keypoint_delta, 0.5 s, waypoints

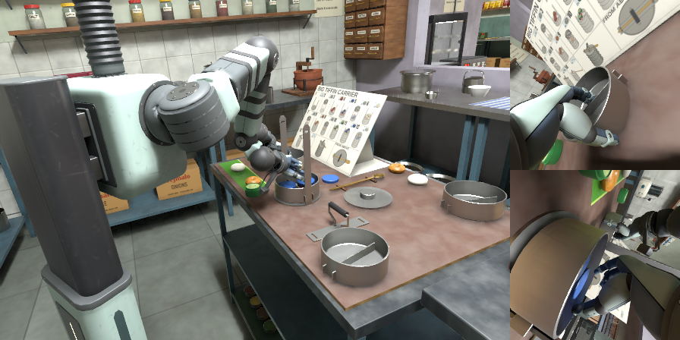R 119 417 950, 82 56 9, -11 0 99, 45, tips 12 0 104, 12 78 105, 6 37 62, -8 34 55. L 67 456 1167, 9 99 11, -60 14 -79, 66, tips 13 0 105, 20 -78 105, 5 -78 105, -8 -37 47. Base. Camera 1268, -3 37 93, 100 9 0

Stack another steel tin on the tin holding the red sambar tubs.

R511447498455549496454549496t500499500m500500501r500500500 L500501500509497511492502488t504452491i498527498m499527494r500500500 B500500500
